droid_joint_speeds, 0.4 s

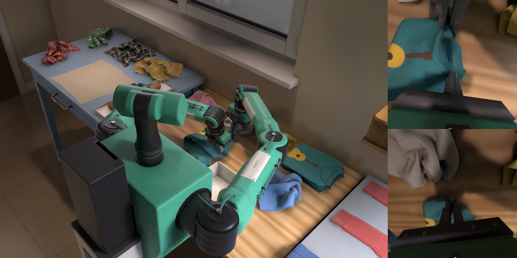R joints 87 -13 -91 43 -79 87 -125, 644 189 49, -18 14 -97, 0 -99 -14, 7. L joints 74 43 -81 119 66 -90 74, 534 161 24, 23 0 -97, 0 -100 0, 0. Torso joints 489. Base. Camera -392 -656 1114, 54 57 -62, 73 -69 0

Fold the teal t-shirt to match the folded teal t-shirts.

[0.00, 0.00, 0.00, 0.00, 0.00, 0.00, 0.00, 0.96, 0.00, -0.04, 0.00, 0.01, -0.03, -0.02, 0.05, 0.75, 0.000, 0.000, 0.000, 0.000]
